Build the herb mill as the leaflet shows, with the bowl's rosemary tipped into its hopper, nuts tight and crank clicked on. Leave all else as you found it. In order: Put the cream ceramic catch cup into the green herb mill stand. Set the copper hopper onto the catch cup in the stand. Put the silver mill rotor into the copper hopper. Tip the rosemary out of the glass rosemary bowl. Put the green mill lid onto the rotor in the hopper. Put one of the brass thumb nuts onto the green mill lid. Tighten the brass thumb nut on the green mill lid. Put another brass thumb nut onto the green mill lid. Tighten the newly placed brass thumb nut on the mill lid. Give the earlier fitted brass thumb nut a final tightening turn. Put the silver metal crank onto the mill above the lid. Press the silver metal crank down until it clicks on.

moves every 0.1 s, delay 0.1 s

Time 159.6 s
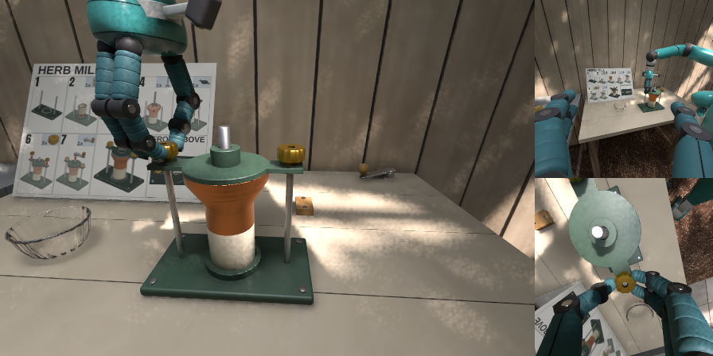C523 R473518313500600498442498419018t500481645i512517646m488517647e547446313 L387466209536511593593501464126t500575645i512426647m488426647e398527158 E474523

R501499499500556498500
R501499498500556499500
R501499498500556499500e499490497
R500499498500556499500
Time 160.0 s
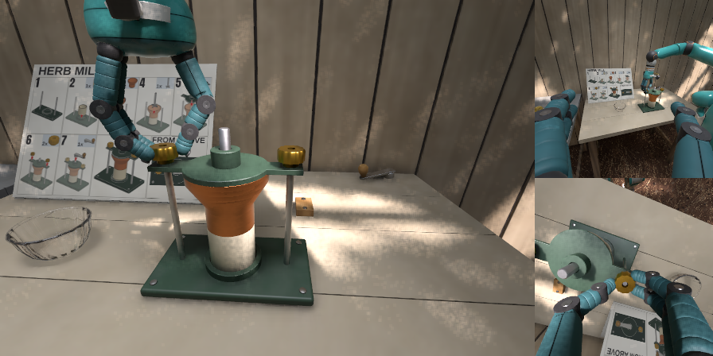C523 R473518312500600499401500490018t500481645i512517646m488517646e546443311 L387466209536511593593501464126t500575645i512426647m488426647e399528158 E474523

R500499498500556499500e497488495
R500499499500557499500
R500499499499556499500
R499499499499557499500e497489495
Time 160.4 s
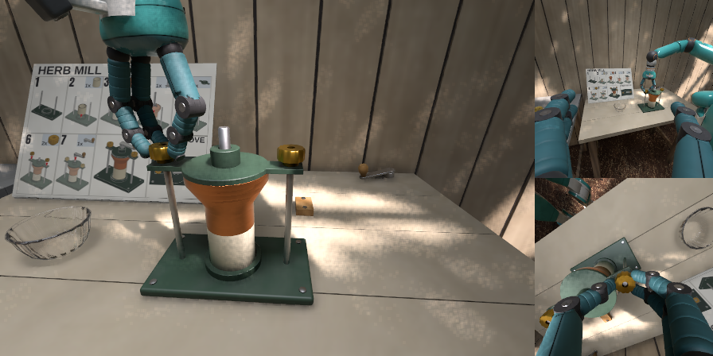C523 R473518312500600499426501568018t500481645i512517646m488516646e545439310 L387466209536511593593501464126t500575645i512426647m488426647e399527158 E474523

R499499499500557499500
R499499499500557499500
R499499500500556499500e495488493
R499499500500556499500
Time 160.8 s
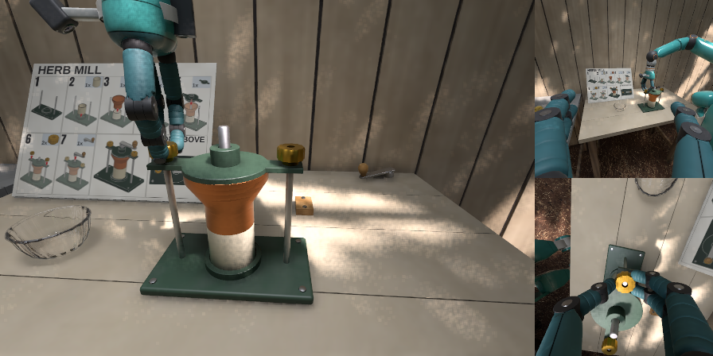C523 R473518312500600498502502600018t500481645i512517646m488516646e543433307 L387466209536511593593501464126t500575645i512426647m488426647e398527158 E474523

R499499500500556499500
R499499501500556499500e493487491
R499499501500556499500
R500499501500556499500
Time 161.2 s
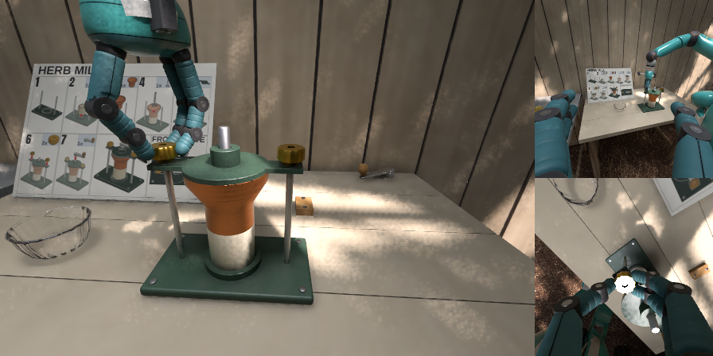C523 R473518312500600499576501565018t500481645i512517646m488516646e540428303 L387466209536511593593501464126t500575645i512426647m488426647e398527158 E474523

R500499501500553499500e493488490
R500499501500533500500
R500499501500512500500
hold
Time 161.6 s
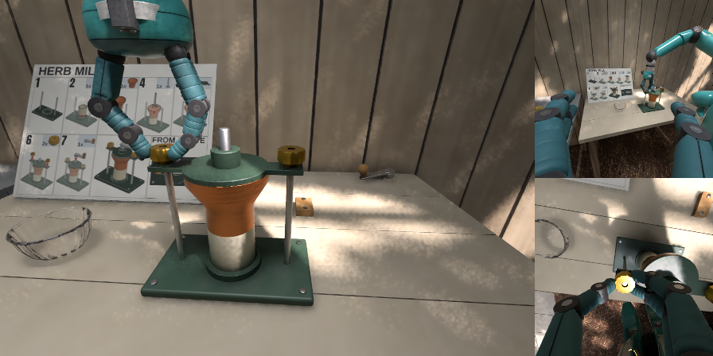C523 R472519312500600499600500509018t500481645i512517646m488516646e538425301 L387466209536511593593501464126t500575645i512426647m488426647e399528158 E474523

hold
R500499501500496500500t500518492i500486495m500485494
R500499501500491500500t500506498i500495499m500495499
R500499501500483501500t500499500i500501500m500501500
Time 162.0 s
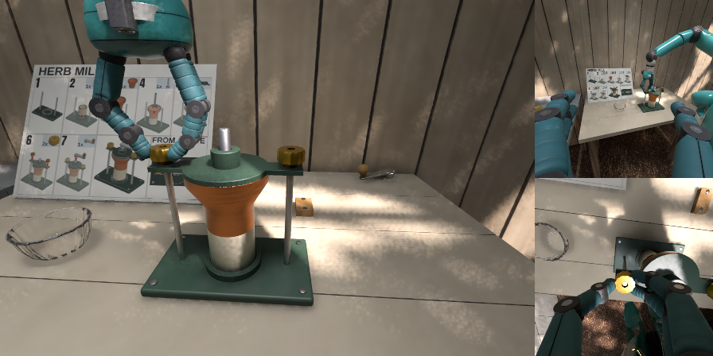C523 R472518312500600498599500513019t500481645i512518646m488516646e538426301 L387466209536511593593501464126t500575645i512426647m488426647e399528158 E474523

R500499501500474501500t500498500i500502500m500502500
R500500500500459501500t500497500i500503500m500503500e505508507
R500501500500446501500i500503500m500503500
R501501499500441501500i500502500e507514510
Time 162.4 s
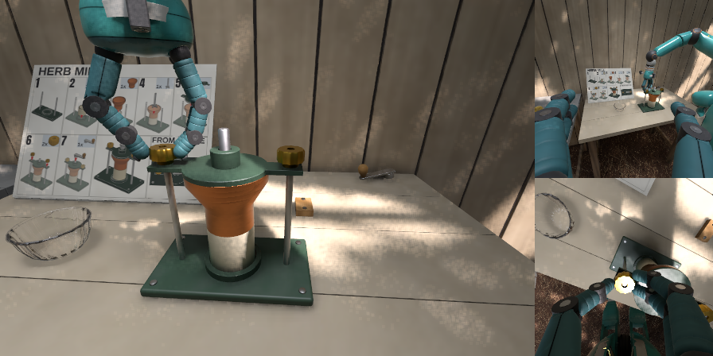C523 R472518312500600498581501558025t500478645i512520646m488519647e540429305 L387466209536511593593501464126t500575645i512426647m488426647e398527158 E474523

R501499500500441501500
R501500499500441501500i500501500m500503500e505511507
R501501500500441501500t500499500
R500500500500440501500i500501500e505511506
